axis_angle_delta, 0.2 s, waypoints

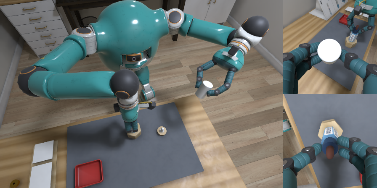R 521 -150 969, 0 0 -100, 97 -26 0, 26, tips 0 -22 145, 12 20 146, -12 23 147. L 551 102 1096, 35 -79 -51, -92 -40 0, 25, tips 0 22 145, 12 -21 146, -12 -20 146. Base. Camera 744 -187 1496, -52 18 -84, 35 94 -1

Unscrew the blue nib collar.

right position: 0.0 0.0 0.0; rotation: 0.00 0.00 -1.00 26.9; gripper: 2.8; thumb: 0.0 -0.2 0.0; index: 0.0 0.3 0.1; middle: 0.0 0.0 0.0
left position: 0.0 0.0 -0.1; gripper: 1.0; thumb: 0.0 -2.5 -1.1; index: 0.0 1.9 -0.7; middle: 0.0 1.9 -0.7
base: -0.1 0.0 0.0
